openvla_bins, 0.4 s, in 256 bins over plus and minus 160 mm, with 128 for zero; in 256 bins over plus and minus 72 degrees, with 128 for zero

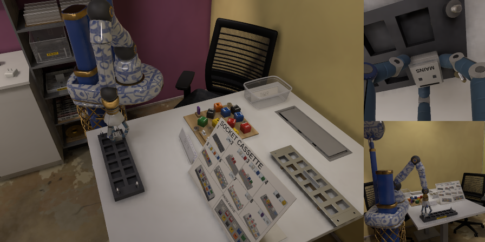R -316 71 1352, -1 77 63, 37 -59 72, 42, tips 0 -30 147, 26 14 147, -24 13 146. Base. Camera 962, -2 -77 -64

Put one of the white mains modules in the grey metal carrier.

128 129 129 128 128 128 64 128 118 131 139 136 133 118 133 132 128 128 128
